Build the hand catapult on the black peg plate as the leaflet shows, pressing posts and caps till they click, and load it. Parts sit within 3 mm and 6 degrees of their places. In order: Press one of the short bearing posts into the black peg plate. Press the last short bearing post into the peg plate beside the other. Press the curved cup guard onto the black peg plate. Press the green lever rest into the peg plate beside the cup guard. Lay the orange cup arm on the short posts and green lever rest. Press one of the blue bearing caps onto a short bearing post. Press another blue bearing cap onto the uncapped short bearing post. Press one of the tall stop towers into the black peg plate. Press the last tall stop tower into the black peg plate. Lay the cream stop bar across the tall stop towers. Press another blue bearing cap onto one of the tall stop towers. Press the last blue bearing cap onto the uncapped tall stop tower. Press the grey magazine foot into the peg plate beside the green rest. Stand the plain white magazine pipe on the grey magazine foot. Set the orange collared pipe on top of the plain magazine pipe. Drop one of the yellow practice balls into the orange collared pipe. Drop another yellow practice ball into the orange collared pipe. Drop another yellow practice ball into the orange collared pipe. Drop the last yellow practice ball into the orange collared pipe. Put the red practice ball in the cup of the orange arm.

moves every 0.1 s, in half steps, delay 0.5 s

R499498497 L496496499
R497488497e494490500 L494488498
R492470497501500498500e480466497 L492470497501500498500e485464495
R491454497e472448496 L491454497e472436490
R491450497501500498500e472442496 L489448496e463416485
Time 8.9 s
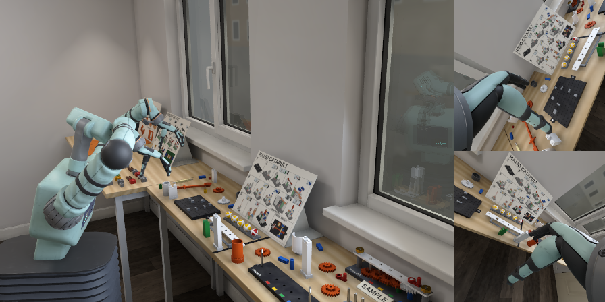C515 R428625638500600500600500507081t513490603i518589604m503590605e414584561 L432623729500600500400500493080t513510603i518411604m503410605e357614767

R497452497e477446498 L494452498e457402477
R503462497e483454500 L502462501e454396469
R507480498499500502500e491464501 L506480500e462406470
R507496498e499484502 L506496500500500500500e478442478
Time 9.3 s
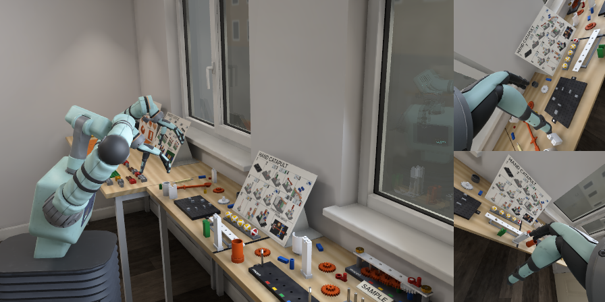C515 R427619638501600500600499507081t513490603i518589604m503590605e409577561 L431617728501600500400501493080t513510603i518411604m503410605e354607766

Re503500499 L503502499
hold
hold
hold
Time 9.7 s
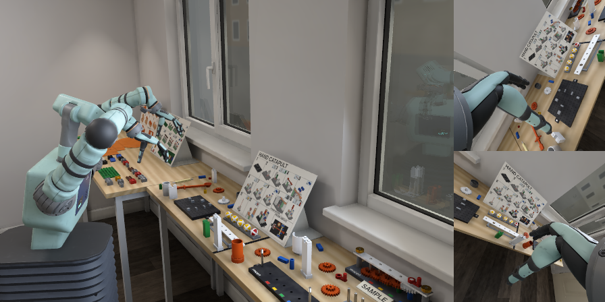C515 R427611637500600499600500507081t513490603i518589604m503590605e405566561 L431608728500600500400500493080t513510603i518411604m503410605e344585760

R494496498502500501500
R494498498503500503500
R492502499506502506500e501502496
R487506502510504514500e500502494
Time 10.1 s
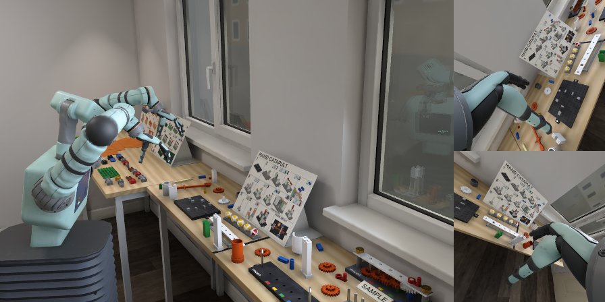C515 R428612638500600499600500507081t513490603i518589604m503590605e405565561 L432609729500600500400500493080t513510603i518411604m503410605e343583758

R482508504514506520500e503506491
R476510509521508526500e506512487
R469508510526512534500e506514483
R464506513530516542500e505514479
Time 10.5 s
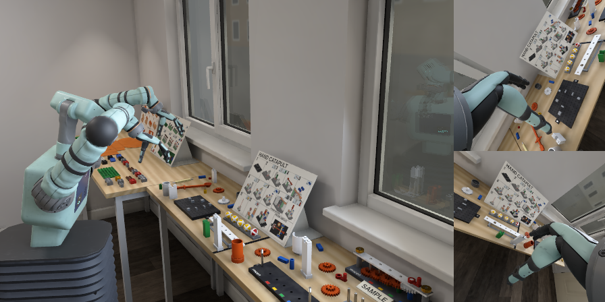C515 R427613638497600502600502507081t513490603i518589604m503590605e405566560 L432609729500600500400500493080t513510603i518411604m503410605e343583758

R459498520536520549500e504516476
R456490523540524554500e504520472
R455478527544530562500e505522468
R459460528547536571500e504524465
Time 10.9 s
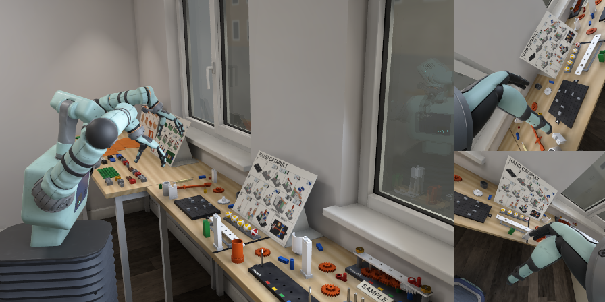C515 R421615641478596517597522502081t513490603i518589604m503590605e406568557 L432609729500600500400500493080t513510603i518411604m503410605e343583758

R469444529551544579500e502526465
R484430528553550586500e500528462
R503414522553554592500e499528461
R528404512550560600500e497530461
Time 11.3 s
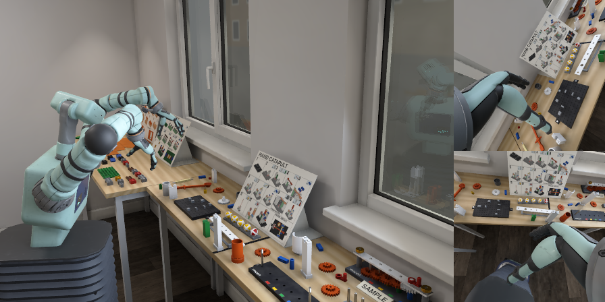C515 R411613647449570550580560497081t513490603i518589604m503590605e406571551 L432609729500600500400500493080t513510603i518411604m503410605e343583758

R556404498549562608500e495532460
R582410484549564614500e493532459
R603422466546566618500e490532461
R621444445545566619500e488534460
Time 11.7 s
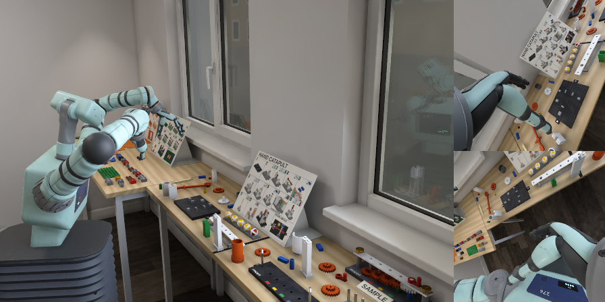C515 R408596655450507586527596507081t513490603i518589604m503590605e406576544 L432609729500600500400500493080t513510603i518411604m503410605e343583759

R634472426547564622500e486532461
R637502410545564619500
R632534393542566616500 L496498499
R620564381537566612500
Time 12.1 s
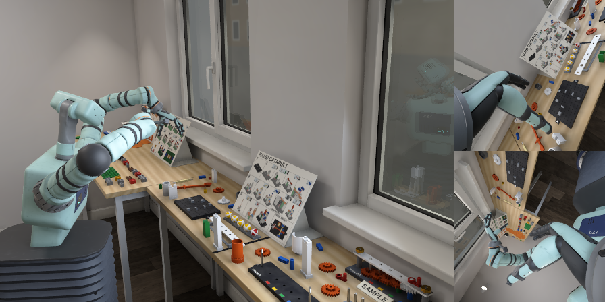C515 R428575653515457589458579545081t513490603i518589604m503590605e404582535 L432609728500600500400500493080t513510603i518411604m503410605e343583759

R598588375533564607500e479526469
R572606372528562601500e481532470
R543618377522558596500e478524473
R516618387519554591500e478520478
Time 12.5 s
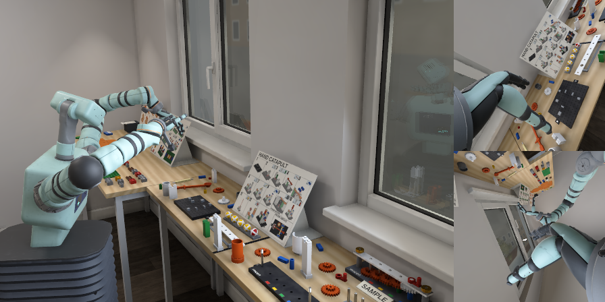C515 R460576633585483551450508586081t513490603i518589604m503590605e400588527 L432609728500600500400500493080t513510603i518411604m503410605e343583759

R490612401515548586500e479518480
R471602414512540580500e481516483
R459588429511534572500e482512485
R453572441510528563500e483510488
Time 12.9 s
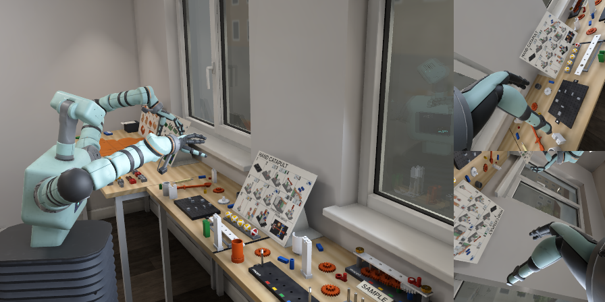C515 R478602604587548511506468594081t513490603i518589604m503590605e394594520 L432609728500600500400500493080t513510603i518411604m503410605e343583759

R451558453508522556500
R453544465506518549500
R459530473506514538500
R466520482505508529500
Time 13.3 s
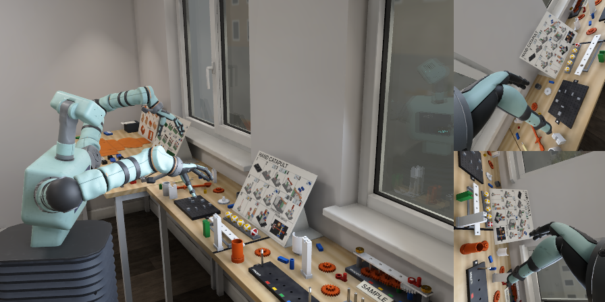C515 R472627584545589497552476582081t513490603i518589604m503590605e388597515 L432609728500600500400500493080t513510603i518411604m503410605e343583759

R477512488504506520500
R487504494501504511500
R494500498
hold
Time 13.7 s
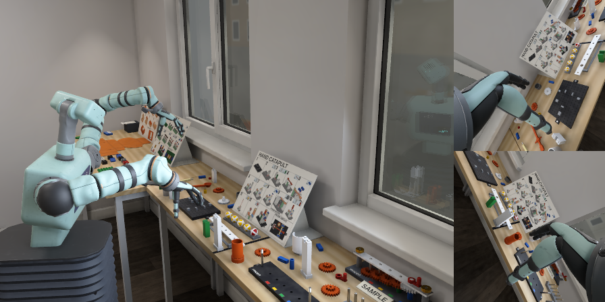C515 R461638576510599499569494572081t513490603i518589604m503590605e384599513 L432609728500600500400500493080t513510603i518411604m503410605e343583759

hold
hold
hold
hold
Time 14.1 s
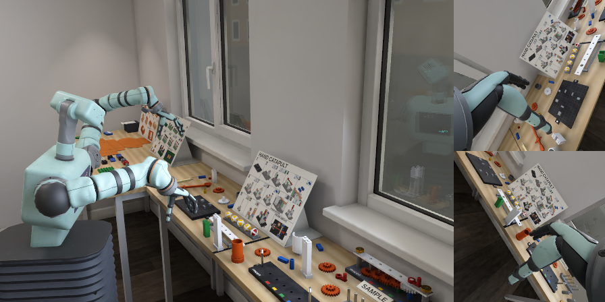C515 R458640574500600500571500570081t513490603i518589604m503590605e384599512 L432609728500600500400500493080t513510603i518411604m503410605e343583758

R496494501
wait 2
R498496499
B502503505
B507512517
B514523532
B519532545
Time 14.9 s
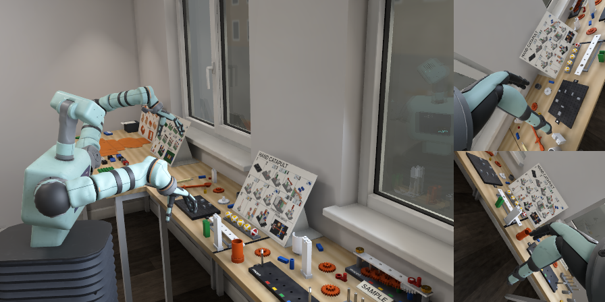C515 R457640574500600500571500570081t513490603i518589604m503590605e384599512 L432609728500600500400500493080t513510603i518411604m503410605e343583758

B523540556
B526546564
B527548567
B526546565
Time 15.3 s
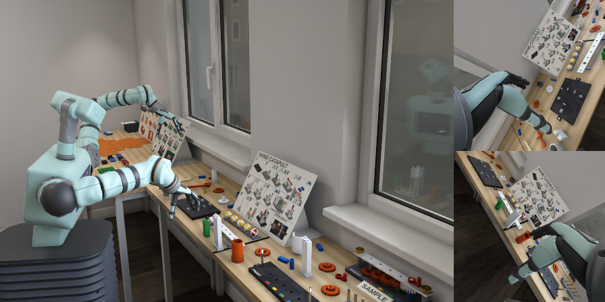C515 R463640585500600501568499574081t513490603i518589604m503590605e393599521 L429608737501600501401501488080t513510603i518411604m503410605e340583765

B524542560
B521535550
B516526537
B509516522
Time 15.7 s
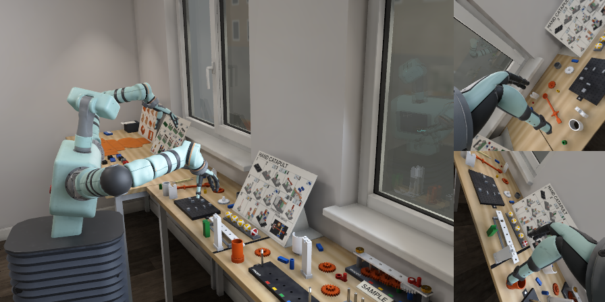C515 R479640634500600500552500585081t513490603i518589604m503590605e422599556 L418610778500600500405500469080t513510603i518411604m503410605e324583786

hold
hold
hold
hold
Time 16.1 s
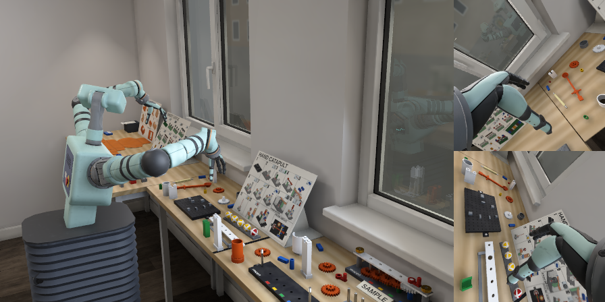C515 R485639675500600499538501592081t513490603i518589604m503590605e441599588 L402610808500600499411500455080t513510603i518411604m503410605e308583800

hold
hold
hold
hold
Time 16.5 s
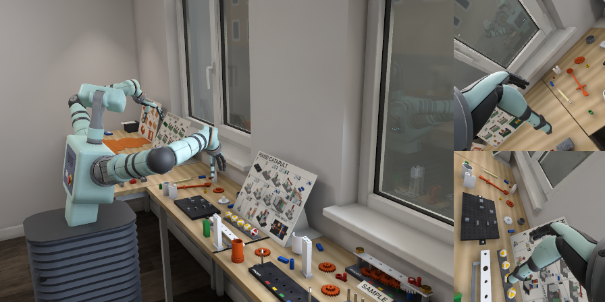C515 R485639677500600500537500593081t513490603i518589604m503590605e442599591 L399608808500600501411501454080t513510603i518411604m503410605e306583801

hold
hold
R492484510500498500500t500504501i500496501m500495500 L490488492504506501500t500496501i500504501m500504500
R481474523499494502500t500510501i500490501m500490500 L482478483508514503500t500490501i500510501m500510500
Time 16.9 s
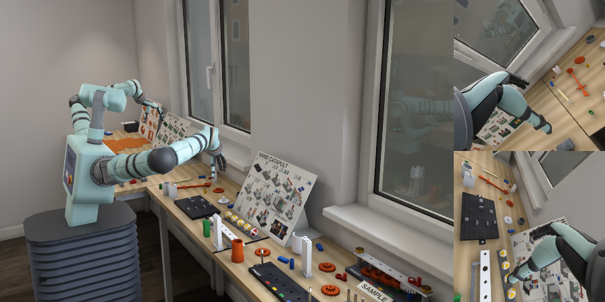C515 R485640678500600500537500593081t513490603i518589604m503590605e442599592 L400609809500600500411500453080t513510603i518411604m503410605e307583801

R465480545501488503500t500511501i500488501m500488500 L477486475511522504500t500489501i500512501m500512500
R449494567502482505500t500513500i500488500m500488500 L473500469514528507500t500487500i500512500m500512500
R443502578502480505500t500511500i500489500m500488500 L475508468517530506500t500495500i500502500m500501500
R442506582502480505500t500512500i500489500m500488500 L481512470517532506500t501479499i500512500m500507500e499534521
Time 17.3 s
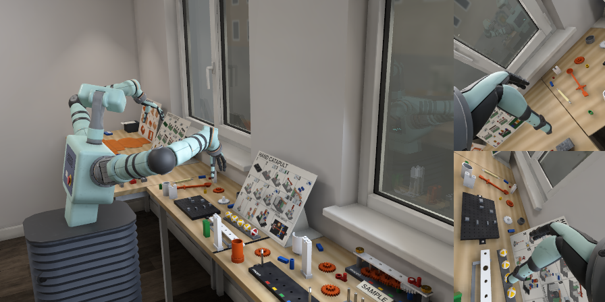C515 R484638679500600500537500593081t513490603i518588604m503589605e443598592 L399608808500600501411500455080t513510603i518412605m503411605e306583801

R440512581502480507500t500513500i500489500m500488500 L488516475515532505500t500498500i500502500m500504500e494514506
R441514579502478507500t500506500i500498500m500499500 L491516476516532503500t500485499i500509500m500506500e487502495
R441514579502478505500t501520496i500488498m500495499e535500571 L495516477518532502500t499507500i500497500m500501500e489500496
R441518579502480505500t500501500i500496500m500496500e531502574 L500518481517530500500
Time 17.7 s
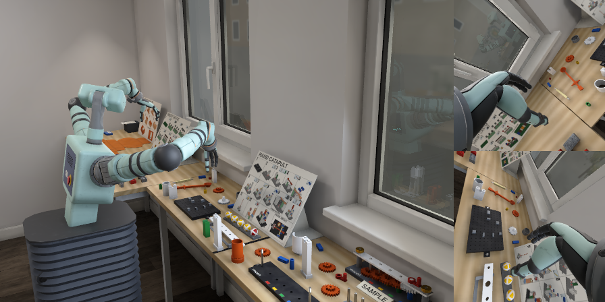C515 R475637692497600500525500597057t513504604i518574605m503574605e449598600 L395607802498599513403501474059t513496605i518425605m504424605e305589805

R441520579502480507500t500504499i500495499m500497499 L508518484517530500500
R443524578502480507500t501517495i500487497m500491498 L515520488518532498500t500504500
R445526578502480507500t500500501i500499500m500499500 L522522491517532495500
R443526578502480505500t500495501i500503501 L526522492517530495500
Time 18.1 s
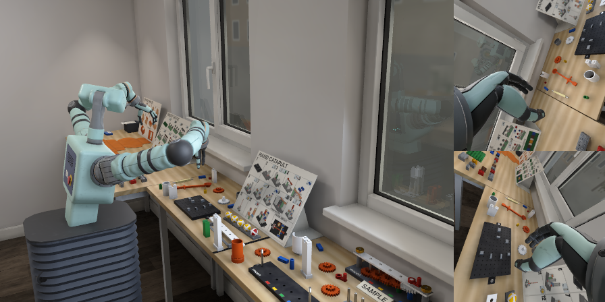C515 R461640710492600500509501600037t513516604i518565605m503567605e457598614 L394612797500596527400500499043t513486604i518431606m504428605e302590804

R444530576501480504500 L529524495517530495500
R445534574500480506500e504526592 L534526499515532493500
R447540575502482507500 L542526502515532493500
R450544571501482504500i500501500 L547528504516530491500
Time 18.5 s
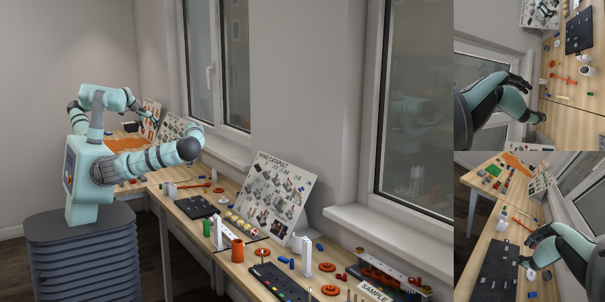C515 R448646728487599498493501600014t513530602i518553603m504559604e462600633 L398617795509592538403500523054t512494605i518427606m504427605e302591805

R454550565501484503500 L552530508516530491500
R459556556501486503500 L558530510514532490500
R469558540501490503500 L564532512513532488500
R481558525501494503500 L569536515513530486500
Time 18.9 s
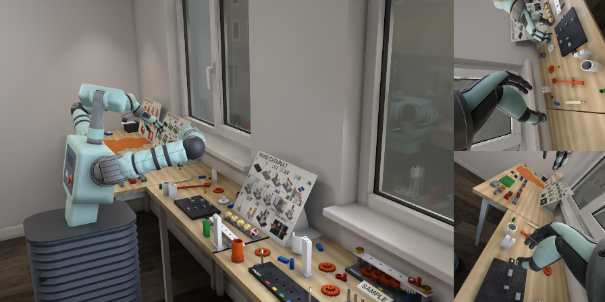C515 R436654746483598495478501597030t513518604i518560605m503561605e463606654 L406623796523586546411500546054t512494605i518427606m504427605e307596809

R492550512 L574538519513530486500
R497538501 L579542523513530486500
R499520497 L582544526512530485500
L584546527510528484500
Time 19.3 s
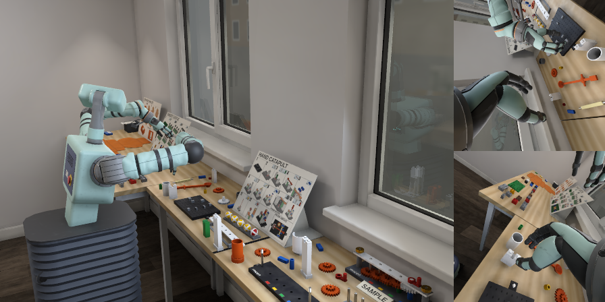C515 R427667759481598492467501594031t513518604i518561605m503561605e460616669 L420630799541578547425500566054t512494605i518427606m504427605e317605816

L582548526509526486500
L579550528509524486500
L577552529507522486500
L575556528506520487500
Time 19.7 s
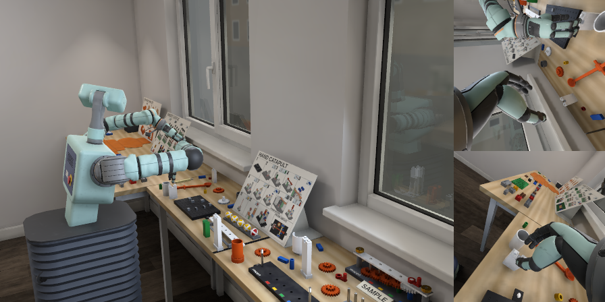C515 R425676761480598492466500594031t513518604i518561605m503561605e459623672 L438640804559569542442500582054t512494605i518427606m504427605e330621820

L570562524504518489500
L560568521503516491500
L543566515503510492500
L526562509502506494500
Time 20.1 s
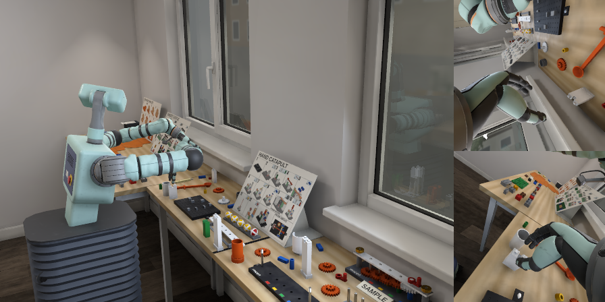C515 R425676761480598493466500594031t513518604i518561605m503561605e459622672 L457652811573560532460500591054t512494605i518427606m504427605e346638818

L513550505
L504536501
L499518497
hold
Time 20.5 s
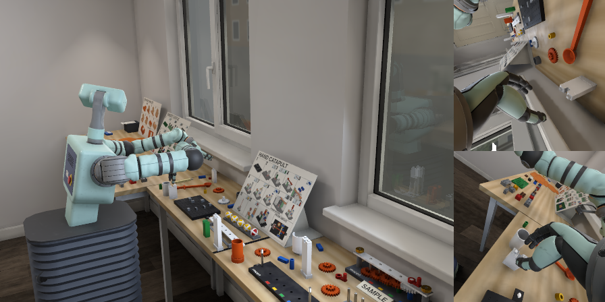C515 R426676761480598493466500594031t513518604i518561605m503561605e459622672 L471667815581554524472500596054t512494605i518427606m504427605e360651811

hold
hold
hold
hold
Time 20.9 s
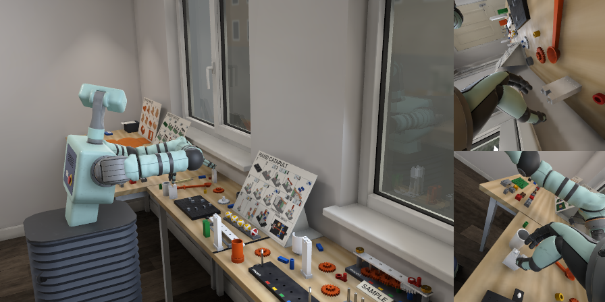C515 R425676761480598493466500594031t513518604i518561605m503561605e459622672 L473676816582553523473501596054t512494605i518427606m504427605e363655808

L497492497
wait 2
R499516497500498500500
R501532496
R501538496502498501500e497524503
R499536497e497522503 L499494497
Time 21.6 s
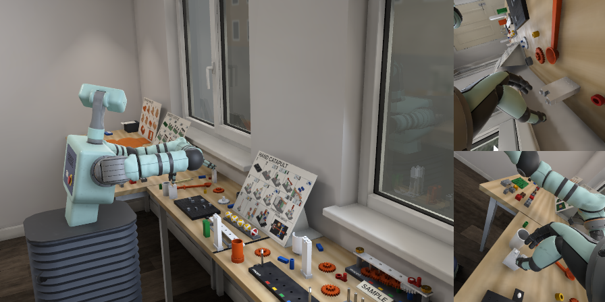C515 R426676761480598493466500594031t513518604i518561605m503561605e459622672 L473676816582553523472500596054t512494605i518427606m504427605e363655808

R497526497e497522503
R499516497e497518503
Re499510502
R499500496
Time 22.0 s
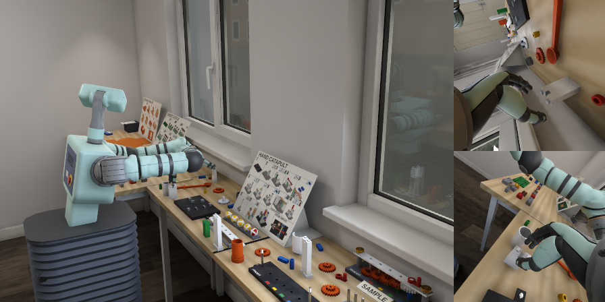C515 R426681760480598492465500594031t513518604i518561605m503561605e459626672 L473676816582553523472500596054t512494605i518427606m504427605e363655808

hold
R499496497
Rt500505500i500496500m500496500
Rt500506500i501497500
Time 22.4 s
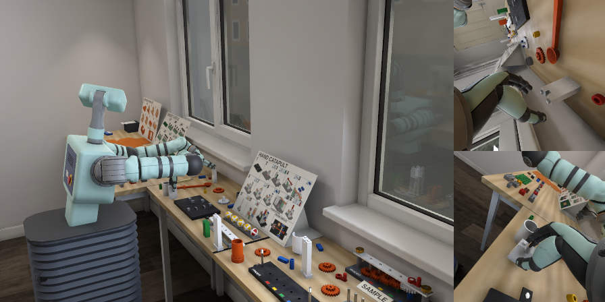C515 R426686761480598493464500593031t513518604i518561605m503561605e459629672 L473675816582553523472500596054t512494605i518427606m504427605e363655808

Rt501511499i501493499m500493498
Rt501511498i501493498m500493497
Rt501511498i500493498m500493497
Rt501510498i500493498m500493497
